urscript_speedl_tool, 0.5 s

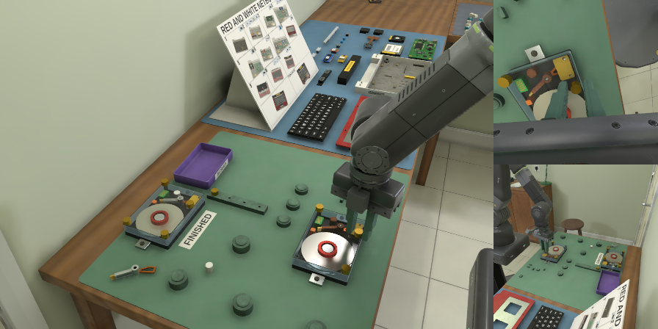R 198 572 574, 0 100 0, 79 0 -62, 21. Base. Camera 616, -1 59 81, 100 2 0

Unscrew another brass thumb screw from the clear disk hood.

speedl(in_tool([-0.001, 0.001, 0.000, 0.01, 0.00, 2.23]), a=5)
rq_move(206)
set_base([0.000, 0.000, 0.000])
